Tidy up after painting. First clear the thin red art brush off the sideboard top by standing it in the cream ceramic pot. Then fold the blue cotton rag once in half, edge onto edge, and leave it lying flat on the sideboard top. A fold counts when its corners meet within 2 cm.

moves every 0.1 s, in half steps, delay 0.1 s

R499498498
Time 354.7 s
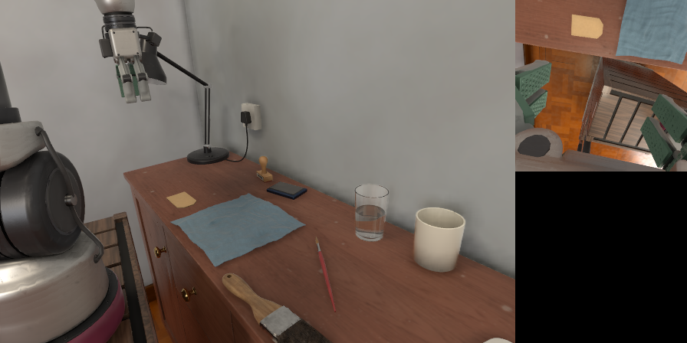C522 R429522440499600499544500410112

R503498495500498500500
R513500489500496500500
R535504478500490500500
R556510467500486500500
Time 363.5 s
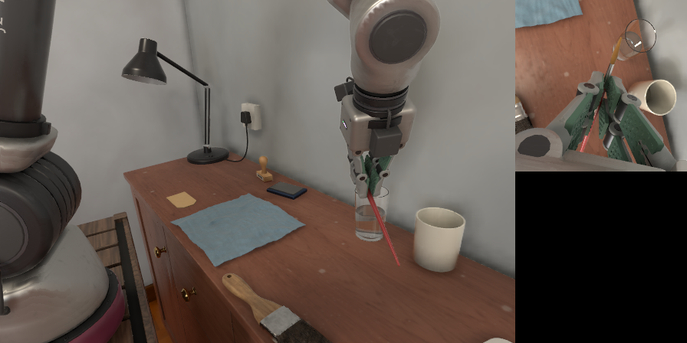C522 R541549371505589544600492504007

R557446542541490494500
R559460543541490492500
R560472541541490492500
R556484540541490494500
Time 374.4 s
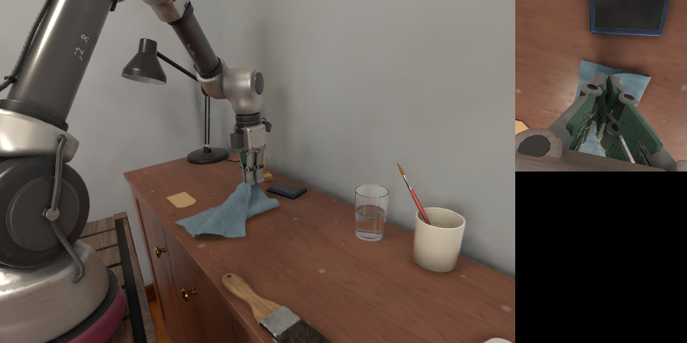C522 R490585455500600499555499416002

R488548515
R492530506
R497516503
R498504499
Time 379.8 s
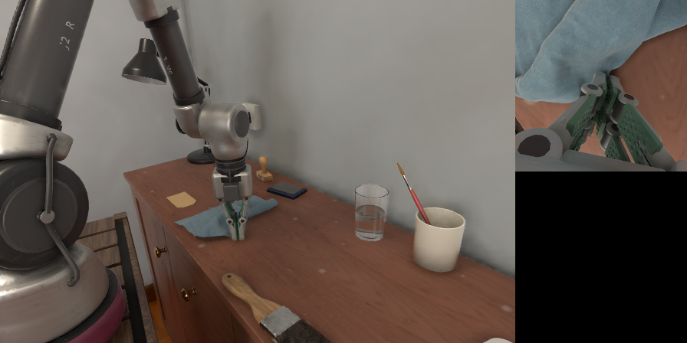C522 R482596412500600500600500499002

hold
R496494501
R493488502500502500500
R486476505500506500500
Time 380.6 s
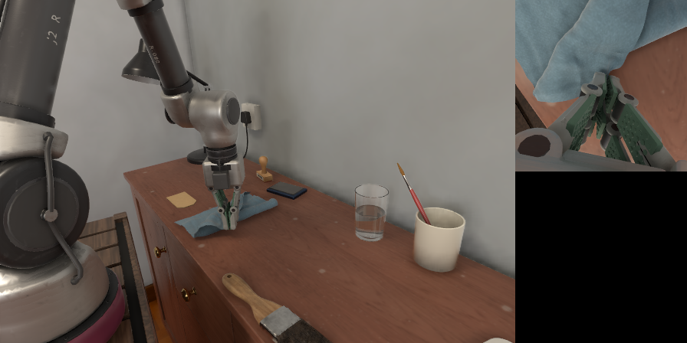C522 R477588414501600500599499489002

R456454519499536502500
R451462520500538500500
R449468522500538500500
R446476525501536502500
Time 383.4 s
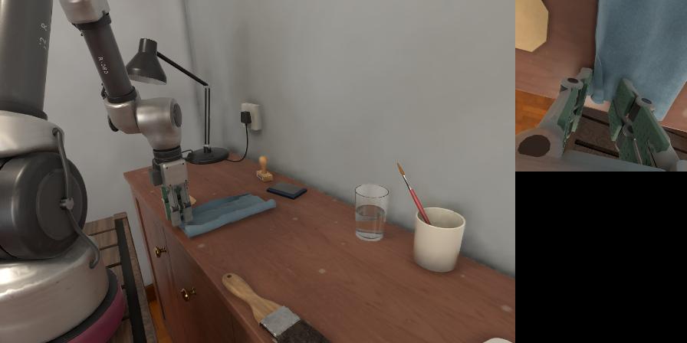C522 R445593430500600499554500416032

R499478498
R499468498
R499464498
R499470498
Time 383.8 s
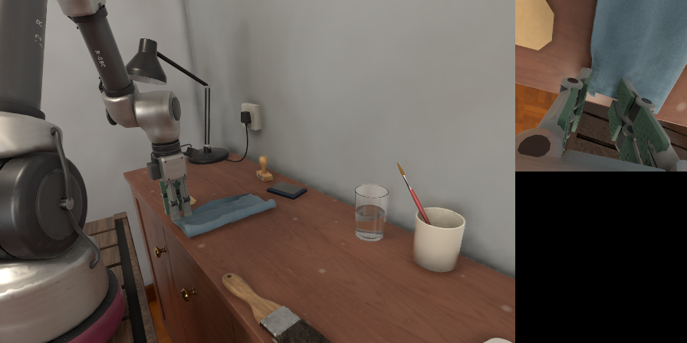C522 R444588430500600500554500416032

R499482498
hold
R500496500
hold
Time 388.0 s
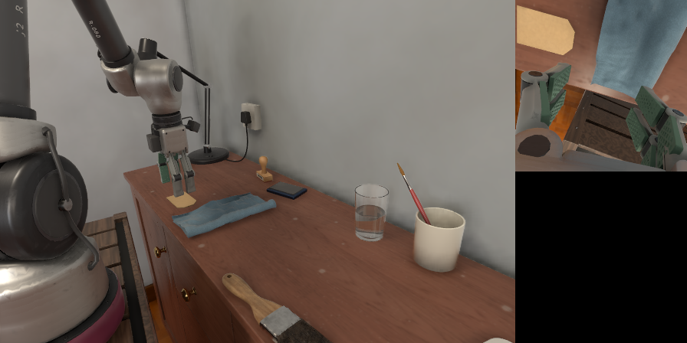C522 R446572433497600505554506416080

R498484501
hold
hold
hold
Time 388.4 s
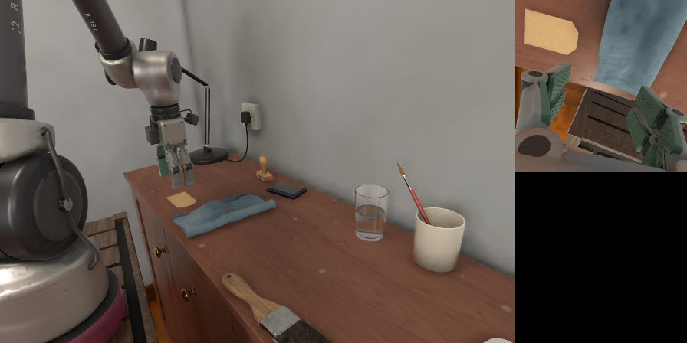C522 R446569433497600505554506416080

hold
hold
hold
hold
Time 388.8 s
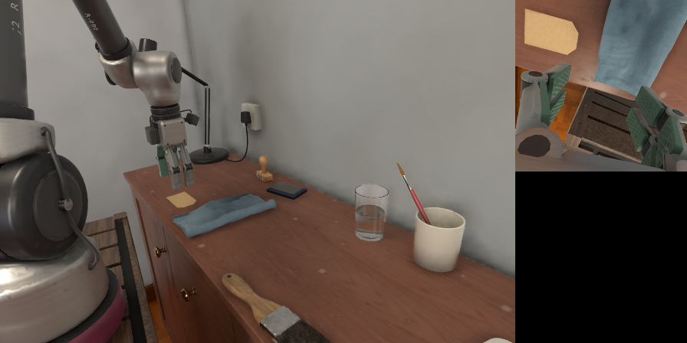C522 R446569433497600504554506416080

hold
hold
hold
hold
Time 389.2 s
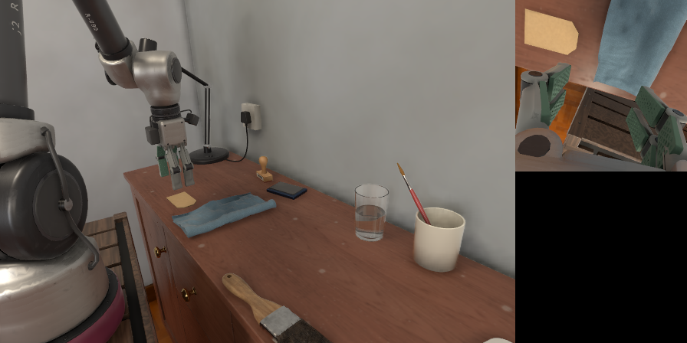C522 R446569433497600504554506416080

done
